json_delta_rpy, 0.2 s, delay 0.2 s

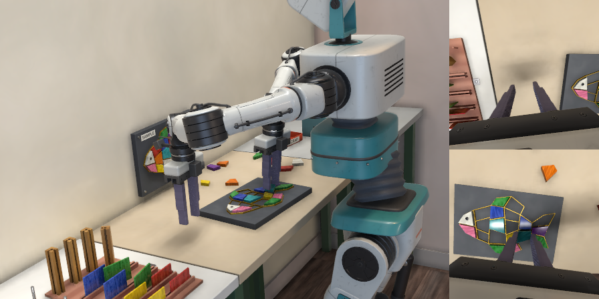R 324 -27 55, 10 -2 -99, -16 -99 0, 34. L 400 315 74, 0 0 -100, 3 -100 0, 49. Base. Camera -524 1591 751, 50 -81 -30, -86 -51 -8

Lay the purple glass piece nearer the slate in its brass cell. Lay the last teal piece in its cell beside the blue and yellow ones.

{"right": {"position": {"x": 1.0, "y": -0.4, "z": -4.6}, "rotation": {"roll": 0.0, "pitch": 0.0, "yaw": 0.3}, "grip": 0.22}}
